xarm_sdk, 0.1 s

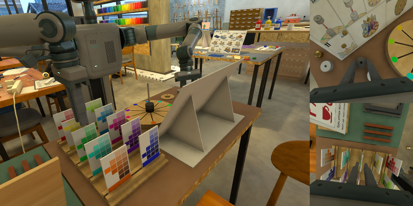R 592 -379 168, -1 0 -100, -100 1 1, 21. L 618 181 23, 32 -19 -93, -51 -86 0, 40. Base. Camera 1090 -546 431, -65 63 -43, 71 70 -6
right.set_servo_cartesian([591.6, -378.6, 168.2, 179.7, -0.1, -90.7])
right.set_gripper_position(139)
left.set_servo_cartesian([617.7, 181.0, 23.5, -179.8, -22.0, -30.8])
left.set_gripper_position(264)
base.move(0.0, 0.0, 0.0)

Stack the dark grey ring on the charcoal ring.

right.set_servo_cartesian([591.6, -378.4, 168.4, 179.7, -0.1, -90.7])
left.set_servo_cartesian([604.2, 152.6, 60.4, -179.8, -22.0, -30.8])
left.set_gripper_position(0)
base.move(0.0, -0.1, 0.0)
